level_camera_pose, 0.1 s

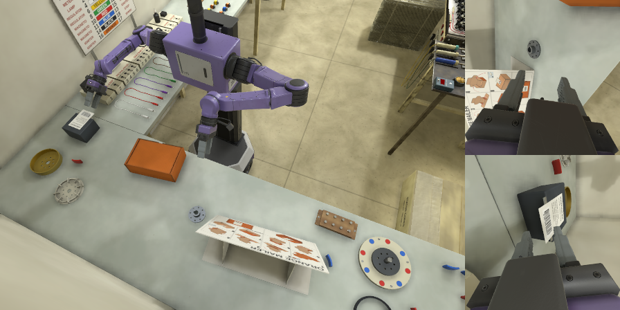R -780 1012 945, -35 50 -79, -20 -87 -46, 38. L -150 924 579, -21 74 -64, 22 67 71, 57. Base. Camera 1105, -3 85 52, 100 3 0
R305753486465550421480413454038 L463731395479574436522567571057 B500500500

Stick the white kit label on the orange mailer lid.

R303755482465550421480413454038
